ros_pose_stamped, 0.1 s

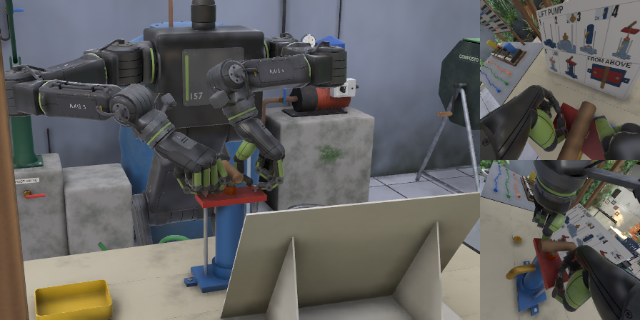R 531 -166 181, 1 19 -98, 68 72 15, 3, tips 17 34 106, 19 59 108, 7 45 63, -10 42 56, -22 42 51. L 532 -66 184, -1 -20 -98, -59 -79 17, 3, tips 18 -33 106, 19 -58 107, 7 -45 63, -10 -42 56, -22 -42 51. Base. Camera 1591 -519 612, -89 35 -30, 36 93 1
right_pose: {position: {x: 0.5310, y: -0.1660, z: 0.1812}, orientation: {x: -0.365, y: -0.926, z: -0.094, w: 0.029}}
right_gripper: {position: 0.0032}
right_thumb: {thumb_x: 0.0173, thumb_y: 0.0338, thumb_z: 0.1056}
right_index: {index_x: 0.0187, index_y: 0.0585, index_z: 0.1077}
right_middle: {middle_x: 0.0065, middle_y: 0.0454, middle_z: 0.0625}
right_ring: {ring_x: -0.0101, ring_y: 0.0422, ring_z: 0.0562}
right_little: {little_x: -0.0218, little_y: 0.0418, little_z: 0.0506}
left_pose: {position: {x: 0.5318, y: -0.0657, z: 0.1844}, orientation: {x: 0.946, y: -0.309, z: 0.026, w: 0.099}}
left_gripper: {position: 0.0031}
left_thumb: {thumb_x: 0.0180, thumb_y: -0.0333, thumb_z: 0.1063}
left_index: {index_x: 0.0191, index_y: -0.0579, index_z: 0.1069}
left_middle: {middle_x: 0.0068, middle_y: -0.0450, middle_z: 0.0625}
left_ring: {ring_x: -0.0102, ring_y: -0.0419, ring_z: 0.0564}
left_little: {little_x: -0.0220, little_y: -0.0421, little_z: 0.0511}
base: {forward: 0.0000, left: 0.0000, turn_left: 0.000}

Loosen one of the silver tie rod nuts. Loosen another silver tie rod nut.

right_pose: {position: {x: 0.5311, y: -0.1653, z: 0.1802}, orientation: {x: -0.402, y: -0.910, z: -0.092, w: 0.035}}
right_gripper: {position: 0.0107}
right_thumb: {thumb_x: 0.0174, thumb_y: 0.0281, thumb_z: 0.1066}
right_index: {index_x: 0.0187, index_y: 0.0630, index_z: 0.1072}
right_middle: {middle_x: 0.0065, middle_y: 0.0454, middle_z: 0.0624}
right_ring: {ring_x: -0.0106, ring_y: 0.0417, ring_z: 0.0568}
right_little: {little_x: -0.0211, little_y: 0.0413, little_z: 0.0508}
left_pose: {position: {x: 0.5334, y: -0.0648, z: 0.1835}, orientation: {x: 0.860, y: -0.500, z: 0.045, w: 0.094}}
left_gripper: {position: 0.0108}
left_thumb: {thumb_x: 0.0180, thumb_y: -0.0277, thumb_z: 0.1073}
left_index: {index_x: 0.0190, index_y: -0.0627, index_z: 0.1070}
left_middle: {middle_x: 0.0068, middle_y: -0.0445, middle_z: 0.0632}
left_ring: {ring_x: -0.0106, ring_y: -0.0422, ring_z: 0.0558}
left_little: {little_x: -0.0215, little_y: -0.0417, little_z: 0.0510}
base: {forward: 0.0001, left: -0.0001, turn_left: 0.000}
